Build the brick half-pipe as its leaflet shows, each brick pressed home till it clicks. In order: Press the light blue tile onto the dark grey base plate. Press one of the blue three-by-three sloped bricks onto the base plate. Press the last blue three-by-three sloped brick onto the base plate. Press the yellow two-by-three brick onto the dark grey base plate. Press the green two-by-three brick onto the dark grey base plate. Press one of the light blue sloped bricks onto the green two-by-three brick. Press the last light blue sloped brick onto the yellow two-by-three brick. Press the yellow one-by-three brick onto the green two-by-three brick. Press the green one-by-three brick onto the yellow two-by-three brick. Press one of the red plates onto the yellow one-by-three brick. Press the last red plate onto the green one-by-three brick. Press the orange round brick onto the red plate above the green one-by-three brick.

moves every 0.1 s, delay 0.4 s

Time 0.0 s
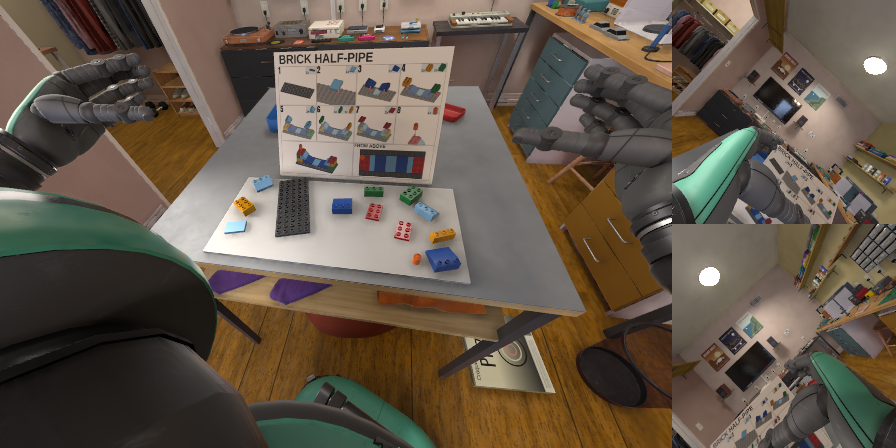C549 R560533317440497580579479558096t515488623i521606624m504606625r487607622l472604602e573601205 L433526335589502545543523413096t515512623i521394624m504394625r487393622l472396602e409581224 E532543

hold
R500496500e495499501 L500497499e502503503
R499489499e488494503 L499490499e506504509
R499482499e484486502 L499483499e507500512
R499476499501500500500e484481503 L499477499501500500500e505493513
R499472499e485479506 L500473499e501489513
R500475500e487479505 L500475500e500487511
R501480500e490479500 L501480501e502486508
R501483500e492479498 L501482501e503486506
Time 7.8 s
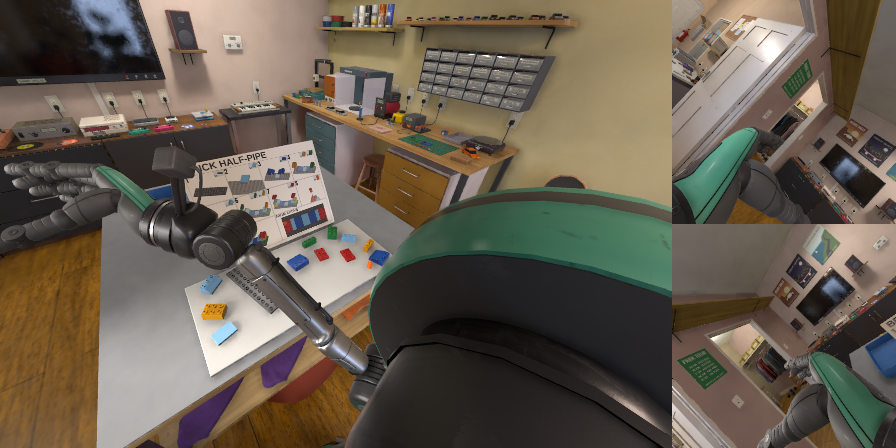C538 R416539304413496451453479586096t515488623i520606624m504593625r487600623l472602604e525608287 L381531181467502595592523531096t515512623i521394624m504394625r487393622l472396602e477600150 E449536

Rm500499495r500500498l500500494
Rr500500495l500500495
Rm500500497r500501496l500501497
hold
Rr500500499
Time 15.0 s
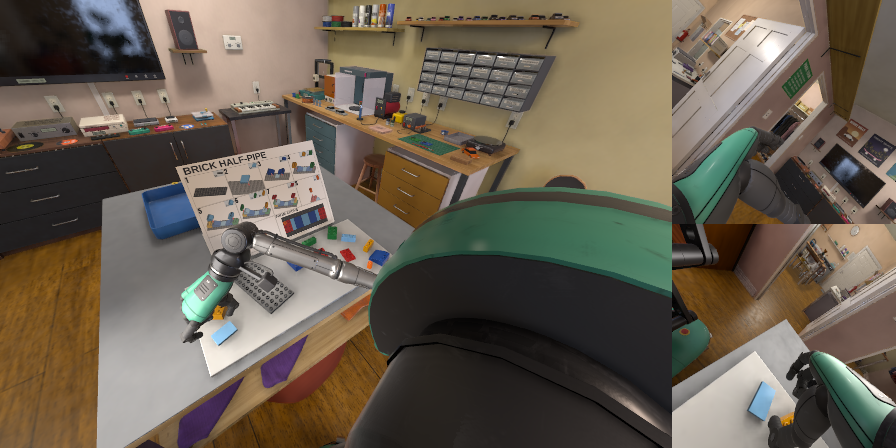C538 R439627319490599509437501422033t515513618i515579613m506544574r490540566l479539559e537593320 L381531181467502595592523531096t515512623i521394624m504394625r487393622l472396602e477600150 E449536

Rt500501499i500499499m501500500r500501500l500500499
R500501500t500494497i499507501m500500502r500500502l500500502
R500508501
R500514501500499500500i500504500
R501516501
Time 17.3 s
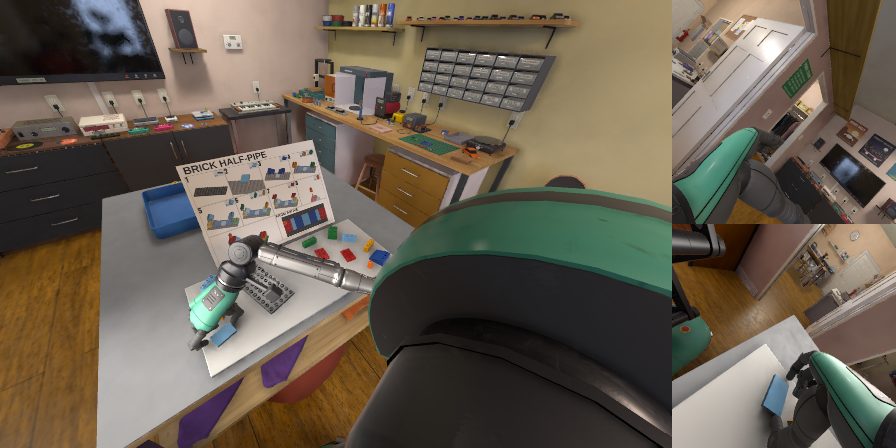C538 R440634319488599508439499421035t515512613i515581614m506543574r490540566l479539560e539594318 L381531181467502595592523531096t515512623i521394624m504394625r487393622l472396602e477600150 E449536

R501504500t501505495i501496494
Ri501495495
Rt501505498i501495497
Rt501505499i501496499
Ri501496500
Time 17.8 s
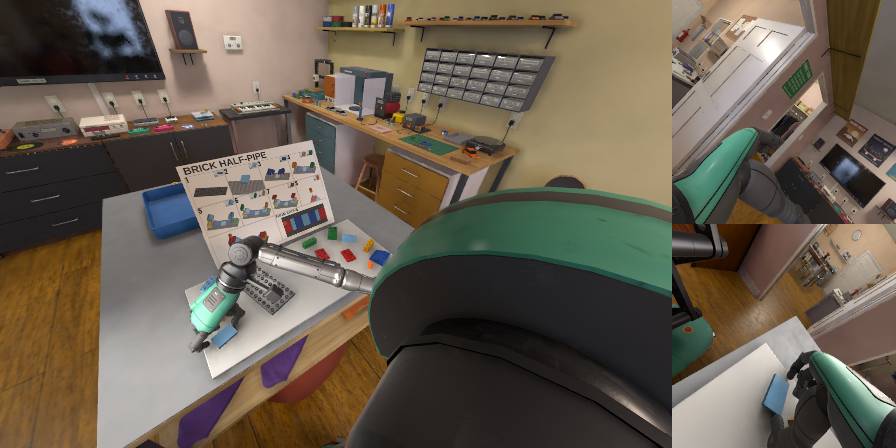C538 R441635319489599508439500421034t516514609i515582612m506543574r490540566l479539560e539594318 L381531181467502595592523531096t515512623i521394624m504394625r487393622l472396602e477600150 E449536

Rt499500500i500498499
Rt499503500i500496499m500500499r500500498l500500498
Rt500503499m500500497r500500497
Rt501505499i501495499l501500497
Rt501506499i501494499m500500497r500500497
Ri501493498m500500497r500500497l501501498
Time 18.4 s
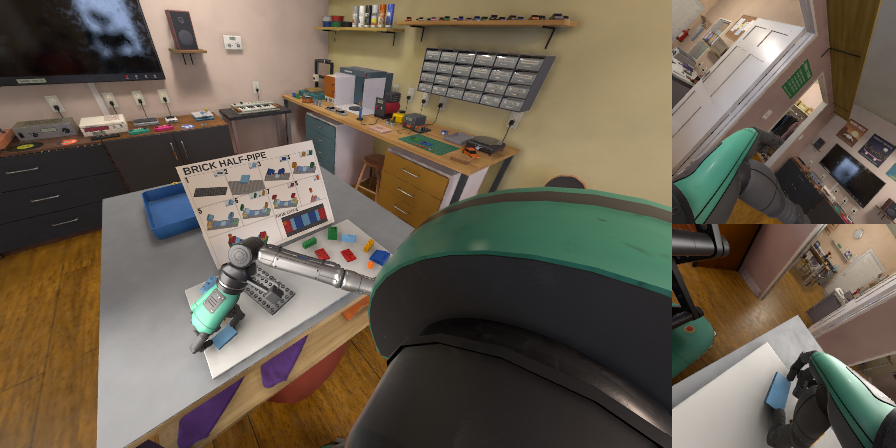C538 R441636319489599509439501421026t517519607i516576608m506543574r490540566l479539560e539594318 L381531181467502595592523531096t515512623i521394624m504394625r487393622l472396602e477600150 E449536

R500500501t500507498m500500497r500500497l500500498
R500494501t500508498i501493498m500500497r500500497l500500498
R501488502
R503483511i501492498m500500497r500501497l500501498e500497503
R506482522
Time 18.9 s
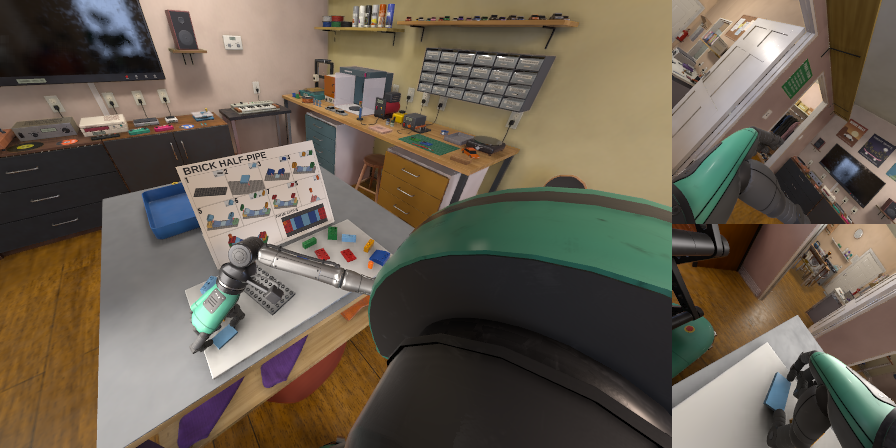C538 R441636319489599509439501421026t516518607i516576608m506544570r490540562l479540556e539594318 L381531181467502595592523531096t515512623i521394624m504394625r487393622l472396602e477600150 E449536

R510488533m500500497r500501498l500501498
R514494543
R515498548m500501498r500501499l500501498
R515500548
R514502542
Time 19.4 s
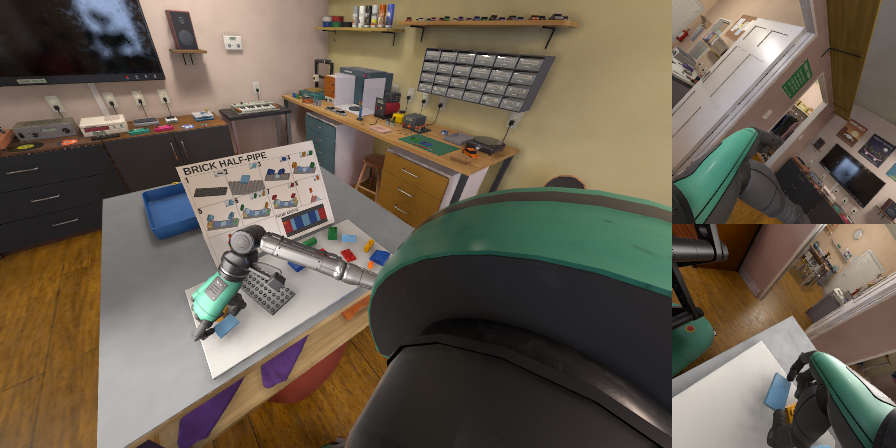C538 R442629324489599509439501421026t516519607i516576608m506544566r490540558l478541553e539593320 L381531181467502595592523531096t515512623i521394624m504394625r487393622l472396602e477600151 E449536

R511504534r499501499
R507507523
R504509513
R501506505
hold
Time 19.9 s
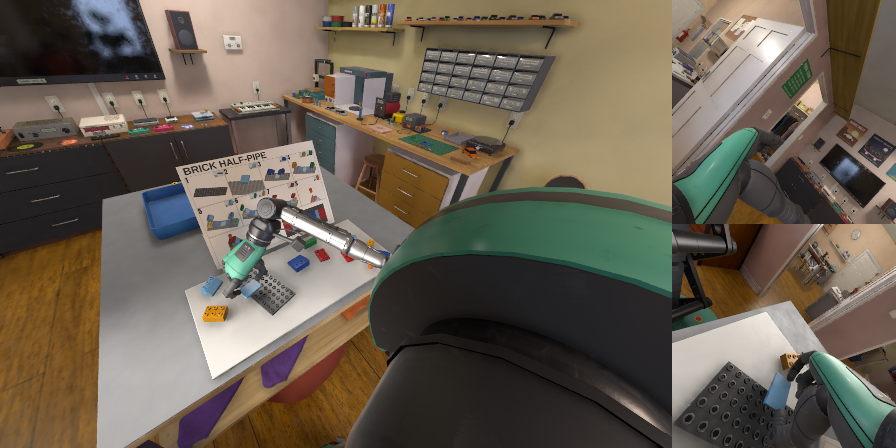C538 R450628348489599509439500421026t516519607i516576608m506545563r490542557l478542551e539587326 L381531181467502595592523531096t515512623i521394624m504394625r487393622l472396602e477600150 E449536

hold
R500501499
R500503500
R500504500
R500504500
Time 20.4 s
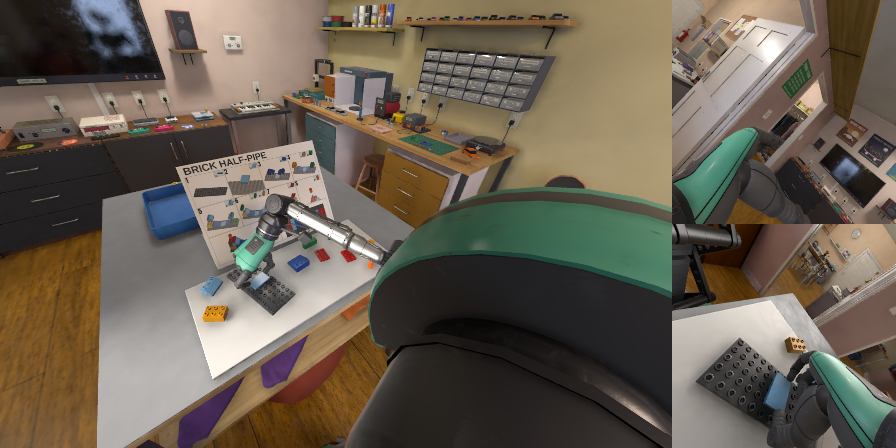C538 R452631355489599509439500421026t516519607i516576608m506545563r490542556l478542551e537586327 L381531181467502595592523531096t515512623i521394624m504394625r487393622l472396602e477600150 E449536

R500503500
R500502500
R499502500
hold
R499501499
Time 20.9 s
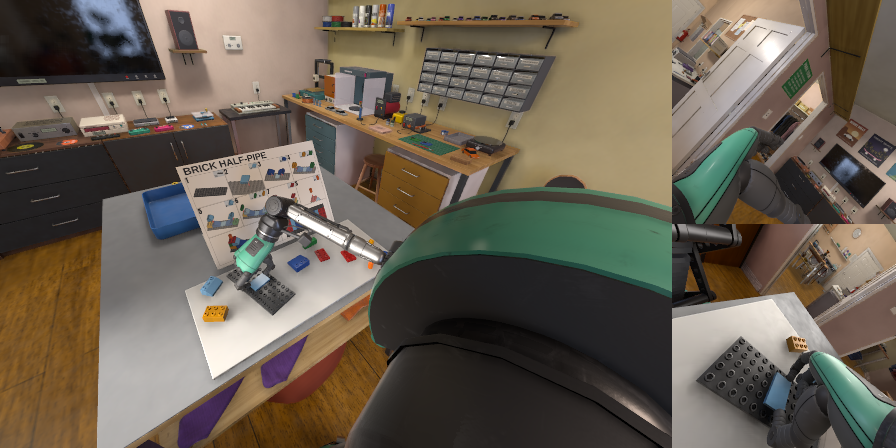C538 R452632355489599509439501421026t516519607i516576608m506545563r490542556l478542551e537586327 L381531181467502595592523531096t515512623i521394624m504394625r487393622l472396602e477600150 E449536

R500501498
R501501498
R503501500
R502502502
R501502503
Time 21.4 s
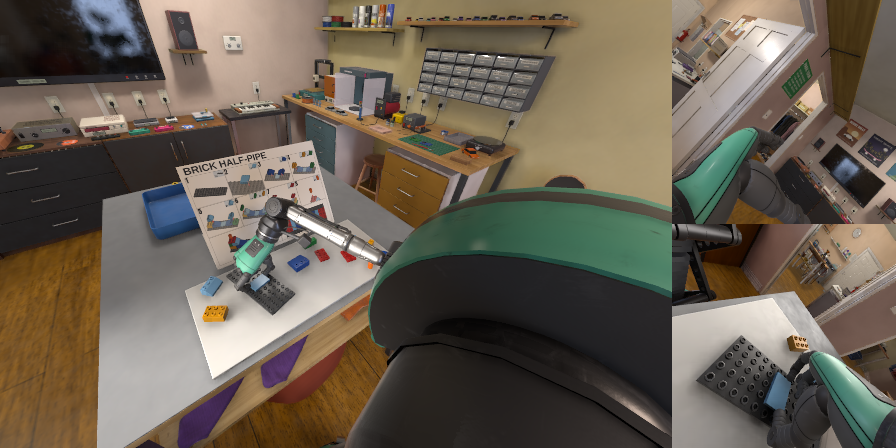C538 R451633355489599509439501421027t516519607i516576608m506545563r490542556l478542551e537586327 L381531181467502595592523531096t515512623i521394624m504394625r487393622l472396602e477600151 E449536

R500502501
R499502500
hold
hold
Rt501506499i501494499r500501500
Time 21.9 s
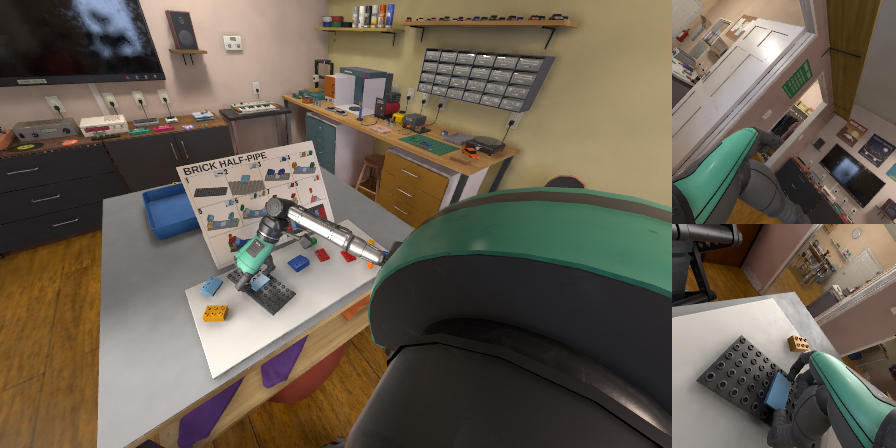C538 R452633355489599509439500421026t516519607i516576608m506545563r490542556l478542551e537586327 L381531181467502595592523531096t515512623i521394624m504394625r487393622l472396602e477600151 E449536

R500501499t500502500i500498500
R501500499t500499500i500501500r500499500
R501500500t499499500i500502500r500499500
R500499500t500498500i500503500
R500497500t499497502i499503502
R502497498t499496503i499503503m500499502r500500502l500499501
R504498496m500499506r500500504l500498504
R503499496t500498501r500499503l501497504
Rm500500506r500499506l501499505
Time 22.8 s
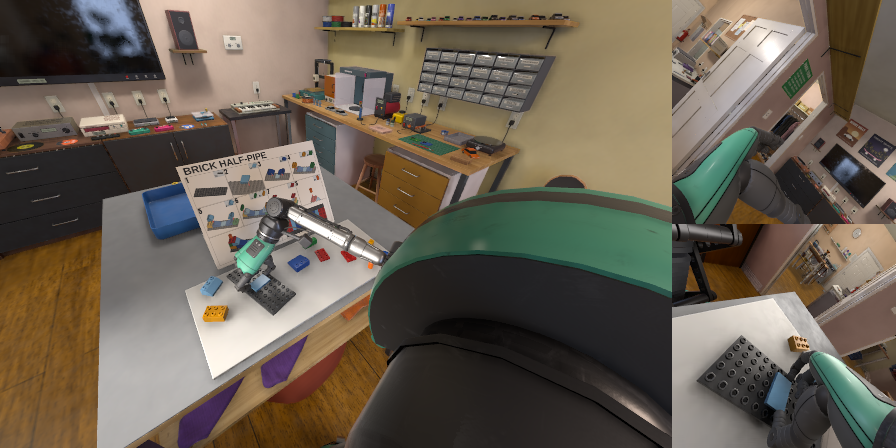C538 R452633355489599509439501421029t516517607i516577608m506545563r490542556l478542551e538586327 L381531181467502595592523531096t515512623i521394624m504394625r487393622l472396602e477600150 E449536

Rm500500505
Rt501502497i501497497m500500505r500499505l500500504
Rt501508497i501492497
Rt500506499i500498499r500500502
Rt500507499i501494498m500500498r500501499l501500499
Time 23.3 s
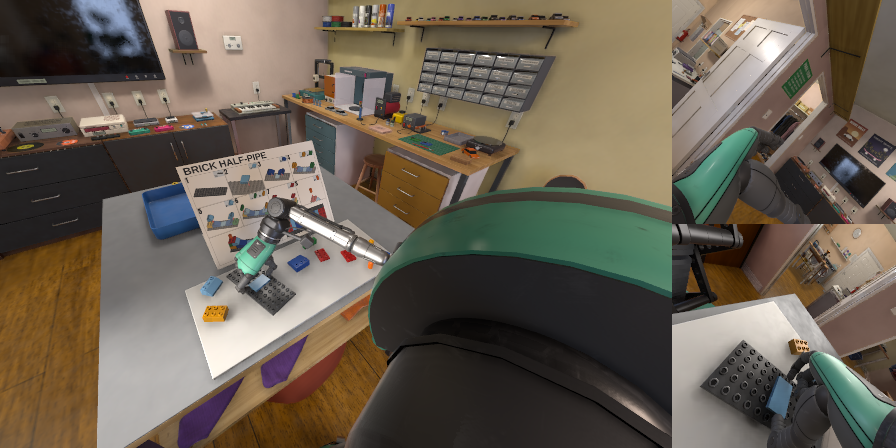C538 R453632353489599509439501421034t515513610i515580611m506544569r490541561l478539555e539586326 L381531181467502595592523531096t515512623i521394624m504394625r487393622l472396602e477600151 E449536

Rt500502499i500496499m499500500r500500501l501500501
Rt501502499i501494499m500500501
Rt501501500i500501501r500500501l500500501
Rt501502500i500502500
hold
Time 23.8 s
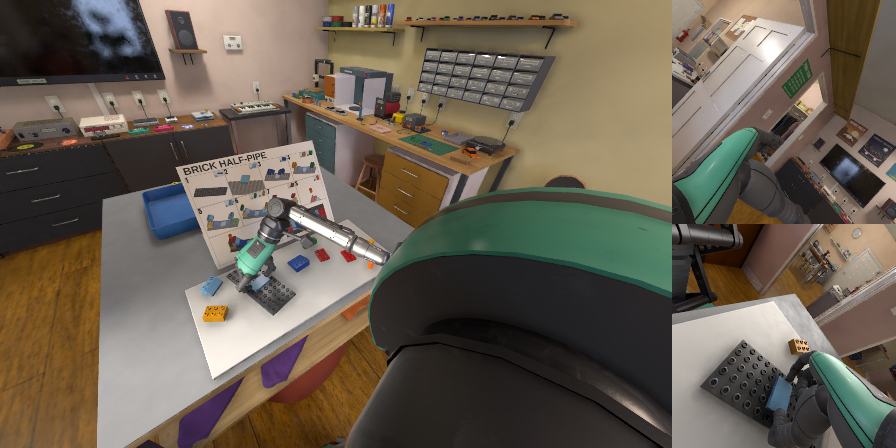C538 R453632353489599509439501421024t516520607i516575608m506544574r490540566l478539559e539586326 L381531181467502595592523531096t515512623i521394624m504394625r487393622l472396602e477600150 E449536

Rt500504499i501493498m500500499r500500499l500500499
Rt500509497i502487496m500500497r500500497l501500497
Rt500499500i500500501m499500500r500499500l501500500
Rt500498501i499503502m500500501r500500501l500500501
R500502500
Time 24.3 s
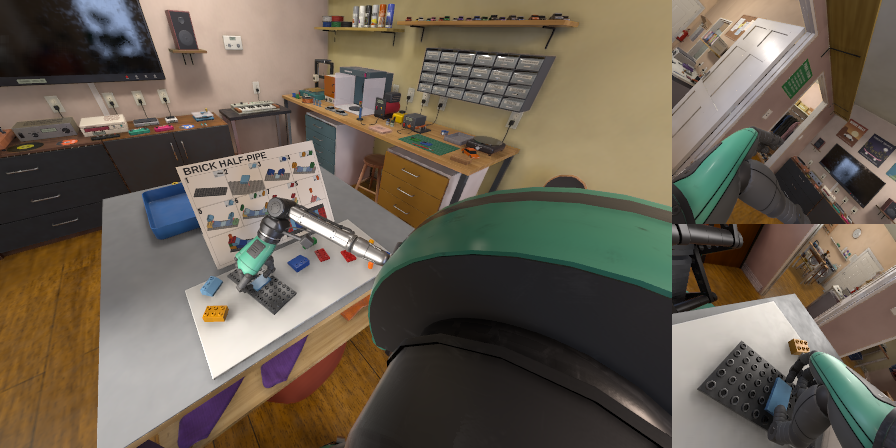C538 R453632353489599509439501421020t517523606i517573607m506543575r490540566l479539560e539586326 L381531181467502595592523531096t515512623i521394624m504394625r487393622l472396602e477600150 E449536

R500505500
R501509499t500499500
R502513499
R502517498i500502502
R503520498
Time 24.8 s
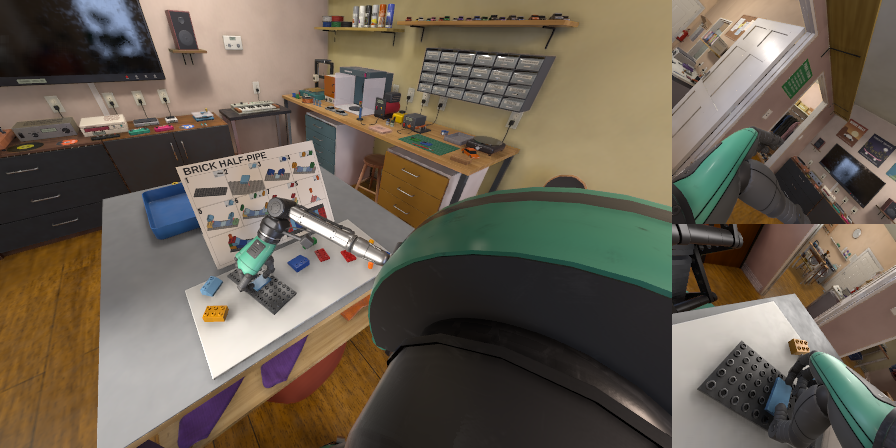C538 R453632353489599509439501421016t517525606i517569607m506543574r490540566l479539559e539586326 L381531181467502595592523531096t515512623i521394624m504394625r487393622l472396602e477600150 E449536

R503519498t500499502i499503504
hold
R503519499t500500502i499502503
Rt501502501i500499502m500500498r500500498l501500498
Rt501503501i500498502m500500497r500500497
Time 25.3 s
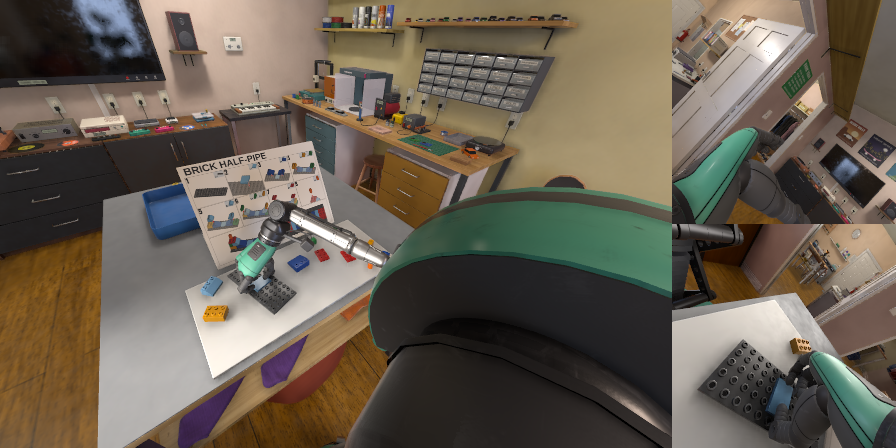C537 R452634354488599510439500421016t517525605i518568605m506543574r490540566l478539559e539587326 L381531181467502595592523531096t515512623i521394624m504394625r487393622l472396602e477600151 E449536

Rm500500497l501500497
R503517499m500500497r500500497
R503512499m500500497r500500497l501500497
R502506500m500500497r500500497
R501502501t501499502i500501503m500500497r500501497l500501498
R500498501t501498502r500501499
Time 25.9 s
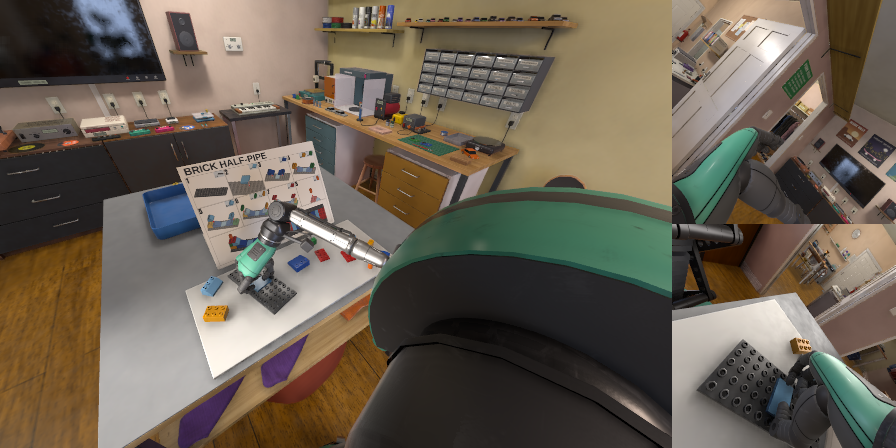C537 R452634354488599509439500421013t516527603i518567604m506544571r490540563l479539557e539587327 L381532181467502595592523531096t515512623i521394624m504394625r487393622l472396602e477600151 E449536

R500496501t500497501i499503502m500500501r500501501l500500501
R500493501t500495501i499505502m500500504r500500503l500500503
R500488500t499494501i499506501m500500506r500500504l500500503
R500484500500502500500m500500505l500500503
R501482501499507499500
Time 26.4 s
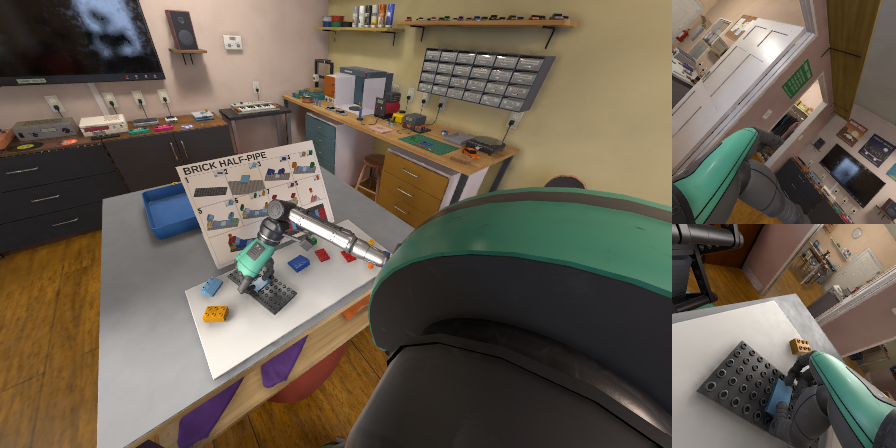C538 R453633353489599509439501421013t517527606i518567606m506544567r490541560l479540554e539587326 L381531181467502595592523531096t515512623i521394624m504394625r487393622l472396602e477600150 E449536

R503482502498512498500t500499500r500500502l500500502
R504486503498515498500
R503490504498517498500
R503493504497518498500l500499501
R504494504497518498500
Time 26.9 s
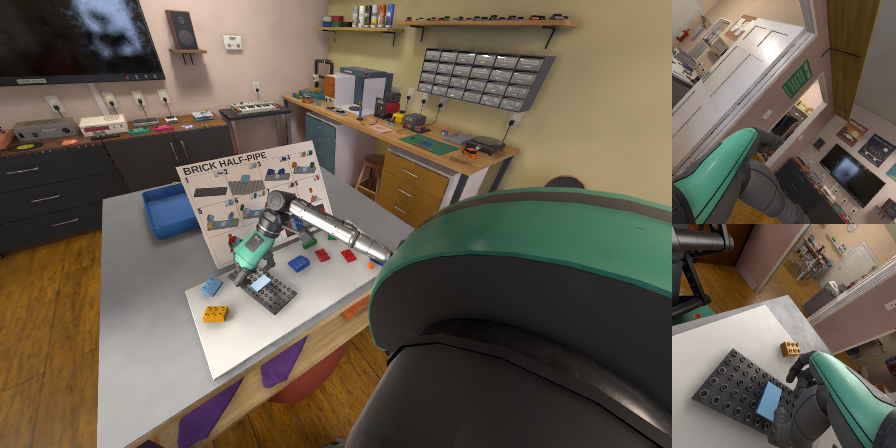C538 R453626353491599509434501425023t516521607i517573608m506543574r490541564l479540558e541586327 L381531181467502595592523531096t515512623i521394624m504394625r487393622l472396602e477600150 E449536

R504495504497517499500
R504495504497517499500
R504496504496518499500
R504496504496518499500
R504497504497517499500
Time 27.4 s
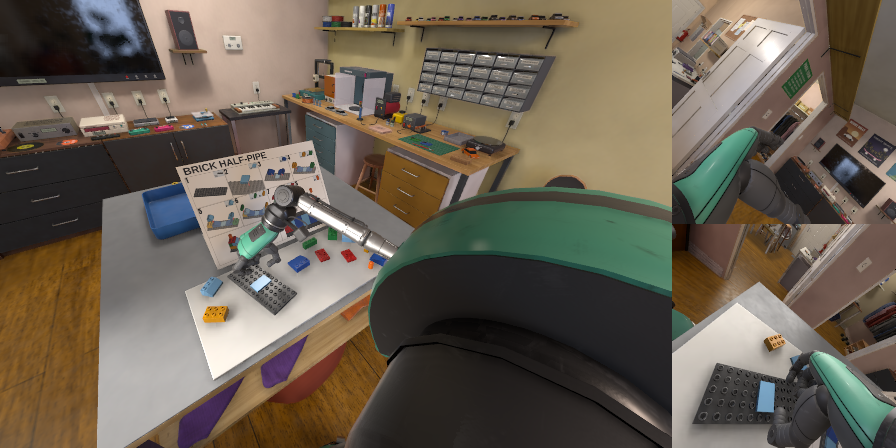C538 R456621355497600506413501450023t517520607i517573608m506543574r490541566l478539560e546585326 L381531181467502595592523531096t515512623i521394624m504394625r487393622l472396602e477600150 E449536

R504497504497517499500
R504497504496518500500
R504496504496518500500
R504497504497517500500
R504497504497517500500
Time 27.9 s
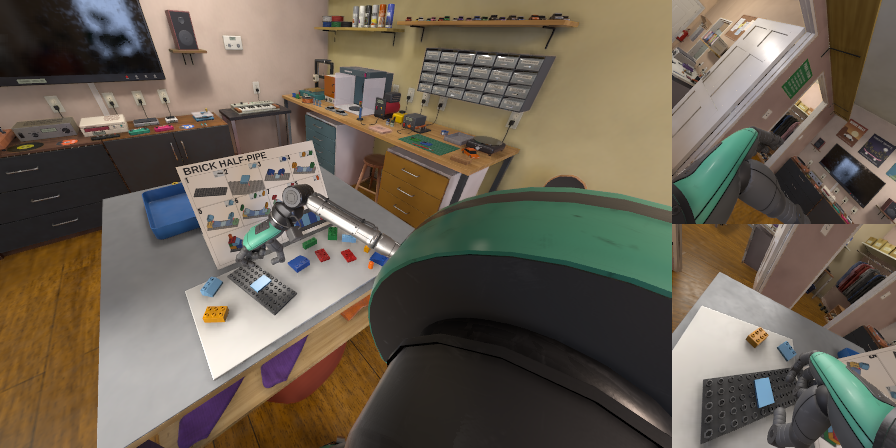C538 R458619357500600499402500482023t517520607i517573608m506543574r490541566l478539560e551586325 L381531181467502595592523531096t515512623i521394624m504394625r487393622l472396602e477600150 E449536

R505498504496518500500
R505497504496518501500
R504497504497518501500
R504497504497517501500
R505497504497517502500e503508490
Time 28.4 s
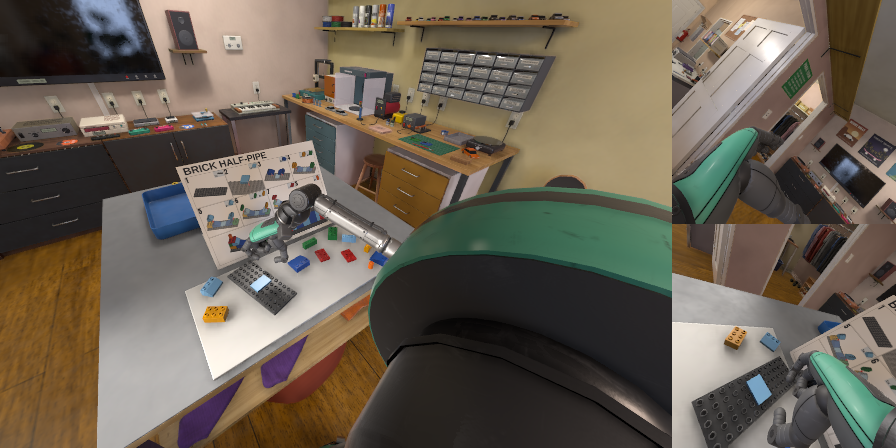C538 R460617359499600492401500516023t517520607i517573608m506543574r490541566l478539560e556587322 L381531181467502595592523531096t515512623i521394624m504394625r487393622l472396602e477600150 E449536

R505498503497518502500
R505498503497518502500
R504497504497517502500
R505498503497517502500
R505497503497518502500
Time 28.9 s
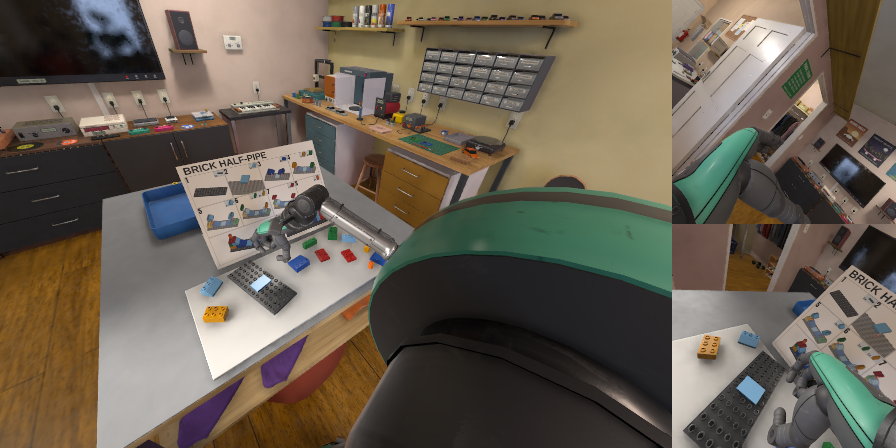C538 R462616361492599487412499548023t517520607i517573608m506543574r490541566l478539560e558589318 L381531181467502595592523531096t515512623i521394624m504394625r487393622l472396602e477600150 E449536

R505498503498518502500
R504498504498517503500
R504498503498515503500
R503498502499512502500
hold
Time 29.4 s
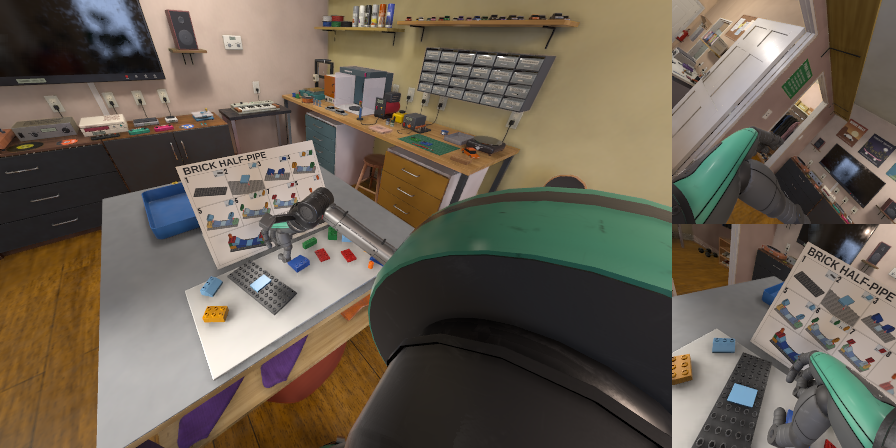C538 R465614363483597486433500575023t517520607i517573608m506543574r490541566l478539560e559593312 L381531181467502595592523531096t515512623i521394624m504394625r487393622l472396602e477600150 E449536

R500500500500502500500
R500500500
hold
hold
Rt500498504i499504506
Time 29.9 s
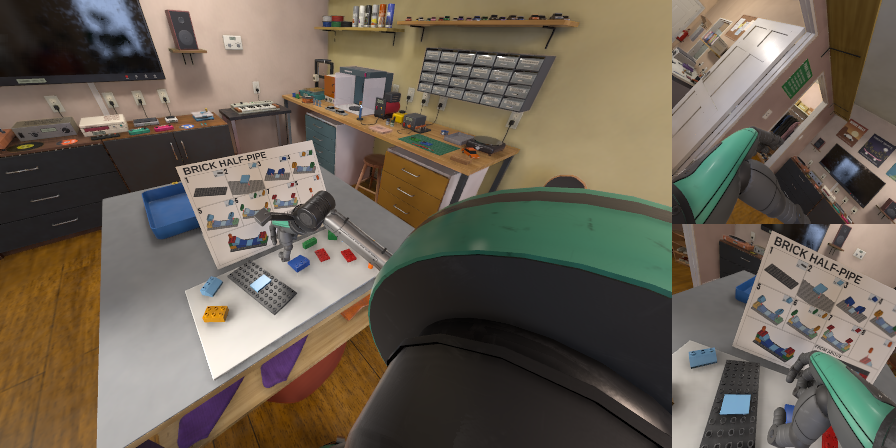C538 R466613365477596488450499587023t517520607i517573608m506543574r490541566l478539560e559596308 L381531181467502595592523531096t515512623i521394624m504394625r487393622l472396602e477600150 E449536

Rt502490512i498513514
Rt500479517i498525516
Rt500472512i500526509
Rt500478505
Rt498489500i501507499
Rt498496499
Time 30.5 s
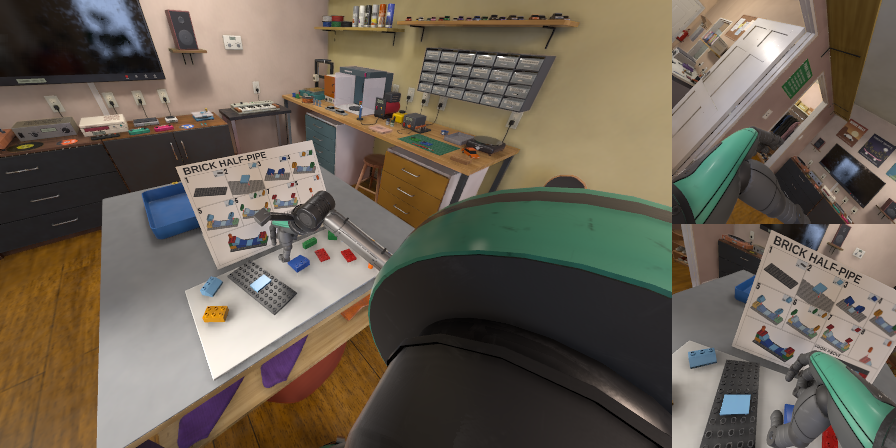C538 R466613365477596488451499587034t518515615i515583619m506543574r490541566l478539560e558596308 L381531181467502595592523531096t515512623i521394624m504394625r487393622l472396602e477600150 E449536

hold
R500499500t499500500i500498501
R501494500500502500500
R501489501499504501500
R502491502499509502500t500501500
R504495503499515503500t500502501i500495501
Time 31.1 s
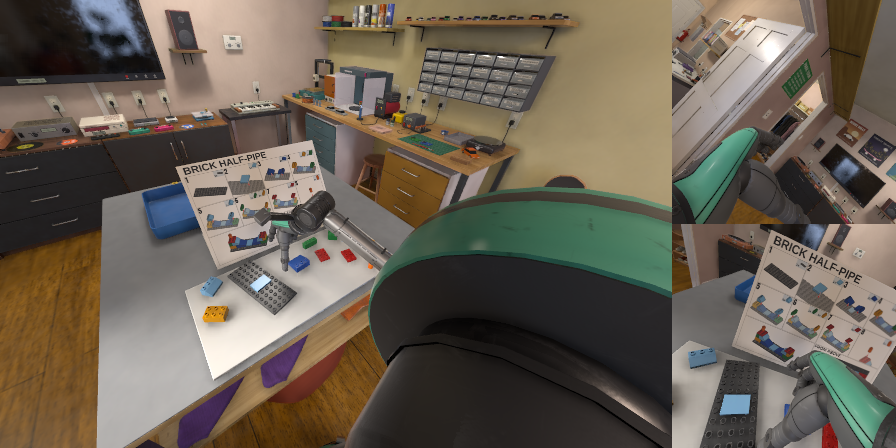C538 R466613365477596488451499587071t515488623i515606624m506543574r490541566l478539560e558596308 L381531181467502595592523531096t515512623i521394624m504394625r487393622l472396602e477600150 E449536

R505499503499517503500t500508501i500489501
R505502503499518503500t500513501i500486501
R505503502499518503500i500488500
R505503502499518504500i500496500
R504504503500518504500t500505499i500496500
